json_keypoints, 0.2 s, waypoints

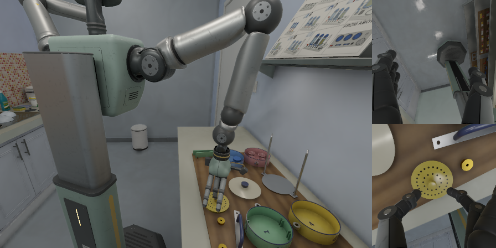R 42 -495 896, -4 0 -100, -100 5 4, 46, tips 0 -33 145, 23 103 129, 0 31 146, -23 103 129. L 429 361 1303, 0 0 -100, 0 -100 0, 126, tips 0 76 145, 23 -74 147, 0 -74 147, -23 -74 147. Base. Camera -500 -547 1367, 89 31 -35, 34 -94 2
{"right": {"points": [47.2, -494.6, 1016.2, 75.2, -496.8, 894.8, 8.9, -493.6, 897.7], "thumb": [0.0, -33.0, 145.0], "index": [23.0, 102.8, 128.8], "middle": [0.0, 31.1, 146.4], "ring": [-23.0, 102.7, 129.0]}, "left": {"points": [429.8, 360.6, 1423.3, 429.5, 287.5, 1303.3, 429.5, 433.6, 1303.2], "thumb": [0.0, 75.7, 144.9], "index": [23.0, -74.1, 146.5], "middle": [0.0, -74.1, 146.5], "ring": [-23.0, -74.1, 146.5]}, "base": [0.0, 0.0, 0.000]}

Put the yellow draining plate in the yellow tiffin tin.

{"right": {"points": [48.2, -493.7, 1005.6, 75.3, -496.0, 884.3, 10.6, -492.3, 887.2], "thumb": [0.0, -31.0, 145.0], "index": [23.0, 103.1, 128.4], "middle": [0.0, 30.1, 146.4], "ring": [-23.0, 102.6, 129.1]}, "left": {"points": [429.5, 360.7, 1423.3, 429.3, 287.5, 1303.3, 429.3, 433.6, 1303.2]}, "base": [0.0, 0.2, 0.000]}
